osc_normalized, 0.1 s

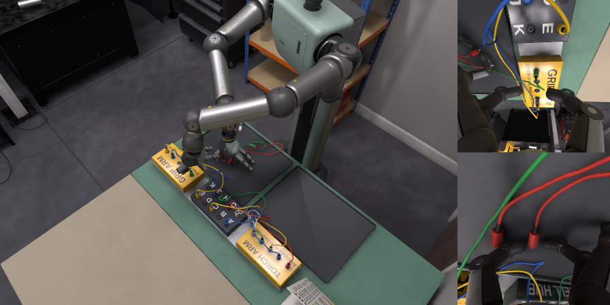R 519 175 5, 9 20 -98, -75 66 6, 21, tips 0 -20 128, 23 103 129, 0 19 131, -23 103 129. L 692 197 142, -1 -24 -97, 99 13 -4, 36, tips 0 28 129, 23 -102 129, 0 -26 130, -23 -100 131. Base. Camera 914 938 1271, -27 -52 -81, -88 47 -1

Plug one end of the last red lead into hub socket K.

[-0.001, -0.003, 0.001, 0.000, 0.000, 0.000, 0.79, 0.000, 0.009, -0.002, 0.000, 0.000, 0.000, 0.000, -0.008, 0.000, 0.000, 0.000, 0.000, 0.000, 0.000, 0.000, 0.000, 0.000, 0.000, 0.42, 0.000, 0.000, 0.000, 0.000, 0.000, 0.000, 0.000, 0.000, 0.000, 0.000, 0.000, 0.000, 0.000, 0.000, 0.000]
